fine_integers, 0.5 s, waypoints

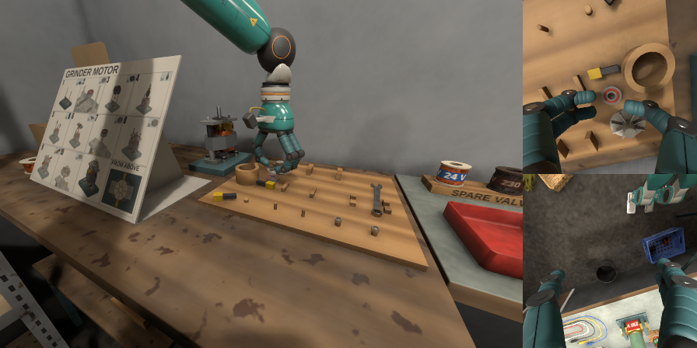R 304 -357 194, 0 0 -100, 0 100 0, 126, tips 0 -75 146, 12 74 147, -12 74 147. L 483 327 40, 0 -1 -100, 5 100 -1, 34, tips 0 26 129, 12 -25 130, -12 -25 130. Base. Head 44 23. Camera 174 65 196, 66 65 -38, 70 -71 0
30406,-35724,19415,-17,31390,17,12610,0,-7489,14559,1152,7364,14673,-1152,7365,14673,48274,32714,4021,780,31389,-84,3395,0,2635,12932,1152,-2480,13037,-1152,-2460,13022,0,0,0,7752,3950

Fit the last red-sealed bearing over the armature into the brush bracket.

30397,-35719,19388,-18,31386,15,12610,0,-7487,14559,1151,7361,14675,-1151,7361,14675,48433,32770,1661,818,31365,-113,3368,0,2636,12913,1152,-2446,13054,-1152,-2410,12987,-11,14,-3,7752,3942
